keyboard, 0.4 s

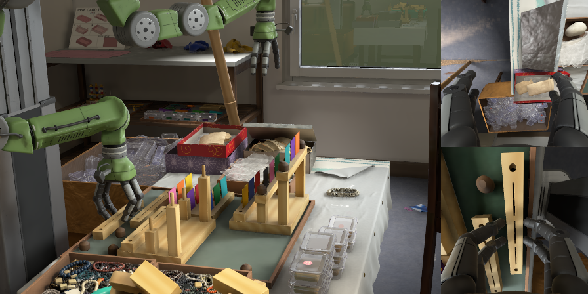R -270 590 1511, 0 100 0, -95 0 32, 30, tips 18 -23 147, 18 23 147, -18 23 147, -18 -24 146. L 137 327 2090, 0 100 0, -35 0 -94, 126, tips 18 74 147, 18 -74 147, -18 -74 147, -18 74 147. Base. Camera 621, -1 27 96, 100 3 0

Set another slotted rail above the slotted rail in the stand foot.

R> r3 x19 thumb 0 5 -1 index 0 -7 -2 middle 0 -6 -2 ring 0 8 -1
